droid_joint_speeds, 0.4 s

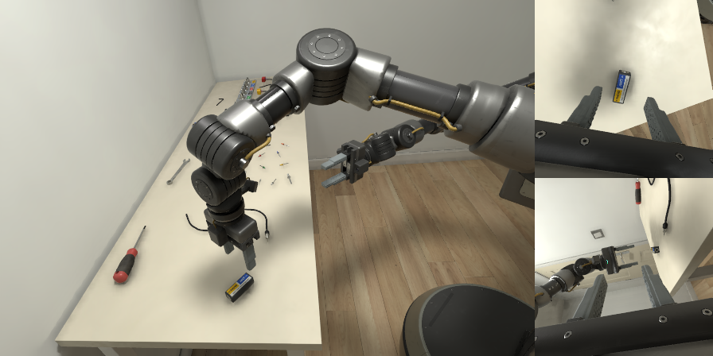R joints 56 -4 -84 82 -1 -2 -34, 481 305 125, 15 99 0, 0 0 -100, 50. L joints 110 17 106 83 70 21 -95, 453 628 104, 1 0 -100, -99 -10 -1, 60. Torso joints 650. Camera 49 812 606, 66 -48 -58, -65 -75 -13

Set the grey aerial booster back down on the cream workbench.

[0.00, 0.00, 0.00, 0.00, 0.00, 0.00, 0.00, 0.55, 0.01, 0.00, -0.01, 0.00, 0.01, 0.01, 0.00, 0.45, 0.000]
